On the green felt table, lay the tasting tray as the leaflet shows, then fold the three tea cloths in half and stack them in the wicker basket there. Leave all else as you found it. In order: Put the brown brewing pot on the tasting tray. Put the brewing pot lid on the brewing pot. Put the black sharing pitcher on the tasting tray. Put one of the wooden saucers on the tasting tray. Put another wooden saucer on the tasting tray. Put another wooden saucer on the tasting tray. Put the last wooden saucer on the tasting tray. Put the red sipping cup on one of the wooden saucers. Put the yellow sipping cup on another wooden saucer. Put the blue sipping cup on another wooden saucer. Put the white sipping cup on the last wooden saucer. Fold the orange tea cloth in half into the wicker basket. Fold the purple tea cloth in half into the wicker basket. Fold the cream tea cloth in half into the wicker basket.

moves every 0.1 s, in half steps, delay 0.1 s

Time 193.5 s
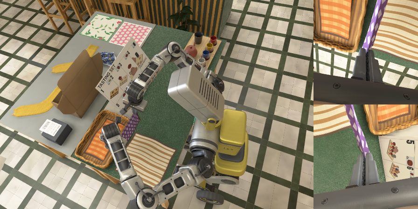C558 R444749388480597509412478541002e497701441 L423750342480597510588523459002e468715276

R446500499506500514500 L447500497504500514500
R446500499506500514500 L446498499506500514500
R445500501507500513500e490502472 L446500499506500514500e499504502
R444500502507502513500 L446500499506500514500e498500504
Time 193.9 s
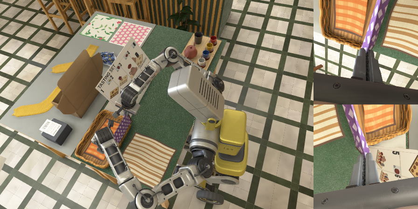C558 R433749388470595513414468540002e494702436 L411750341471595514586532460002e467717276

R444500511508500515500 L446500508506500514500
R443502522507500517500 L443500518508500515500
R442500528507500517500 L442502524508500515500
R440500527508500515500 L441500526507500517500
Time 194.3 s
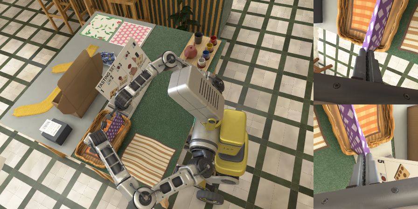C558 R420750391460590518419456538002e492704433 L398750344460590519581544462002e464718279

R440500527509500516500 L441500526507500517500
R442500528509500518500e492506489 L442502524508500515500
R442500528507500517500 L444502525508500515500
R443500527508500515500 L444500525507500517500
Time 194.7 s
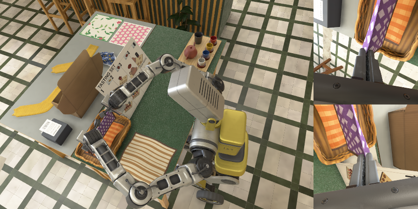C558 R408749396449583523425444535002e490706430 L386750349450584524576555465002e461720285

R443502527508500515500 L444500525507498517500e487506525
R445502527508502515500 L445500523508500515500e489504526
R458506521 L459506517504500509500
R472512515502500505500 L474514511
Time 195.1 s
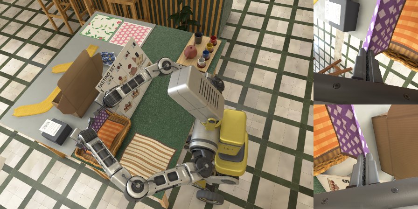C558 R398750401443577527430437533002e487711427 L376750354443577527570563467002e458721290

R480514512 L479514509
R480516512 L481516510
R481516510 L482516509
R482516509 L483516507
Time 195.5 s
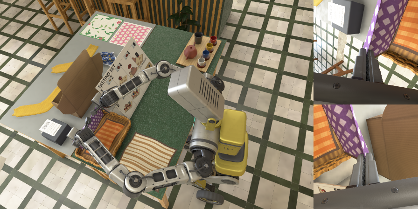C558 R393753403442577527431436533002e485714427 L371754356442577527570564467002e456723294

R487518507 L486516504
R494522503 L492520503
R496522503 L496524500
R496522503 L497524501
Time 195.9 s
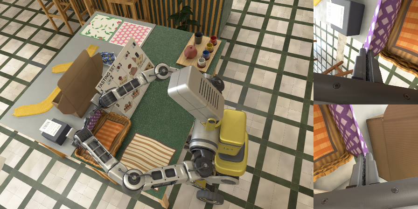C558 R391757404441577527431436533002e484717427 L369758357442577527570564467002e455726296

R496522503 L497522501
R498520504 L497520501
R499512502 L497514501
hold
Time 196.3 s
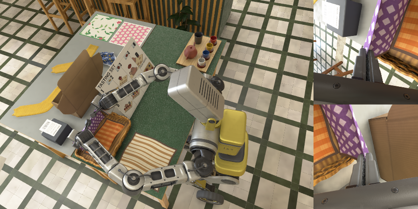C558 R390762404442577527431436533002e484719427 L368762357442577527570564467002e454728296

hold
R500500500
Re501494494
hold
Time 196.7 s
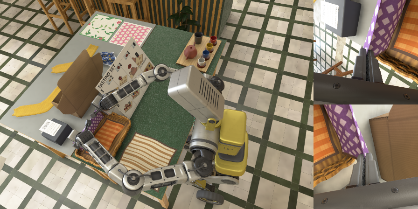C558 R390762404442577527431436533002e484718427 L368763357442577527570564467002e454728296

hold
hold
hold
hold
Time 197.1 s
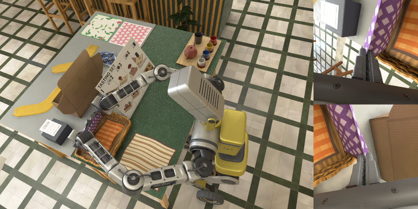C558 R390762404442577527431436533002e484718427 L368763357442577527570564467002e454728296

hold
hold
hold
hold
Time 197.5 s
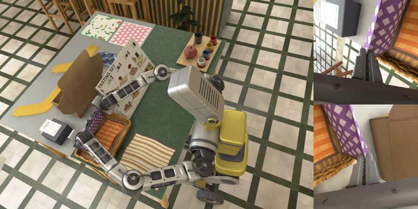C558 R390762404442577527431436533002e484718427 L368763357442577527570564467002e454728296

hold
hold
hold
hold
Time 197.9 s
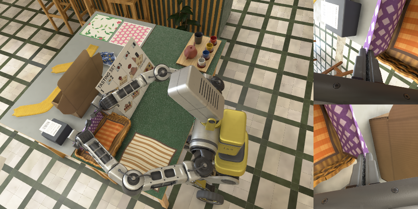C558 R390762404442577527431436533002e484718427 L368763357442577527570564467002e454728296

hold
R503506499 L501504498
R503512499 L504510497501500503500
R503516499 L504514497
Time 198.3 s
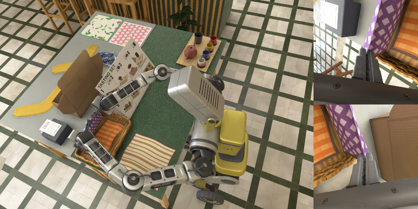C558 R390763404442577527431436533002e484718427 L368764357442577527570564468002e454728295

R504516497501500498500 L502512496
R504514497 L501512498
R504514497 L504512497
R505514498 L506512497
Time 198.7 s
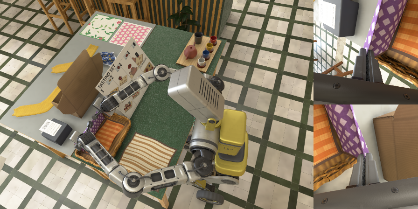C558 R391766404442577527430436533002e483719427 L369766357442576527569564468002e455729293

R509514496 L509512496
R509512496 L509514496e502496492
R509510496499500497500 L507512495499500497500
R509510496 L509510496
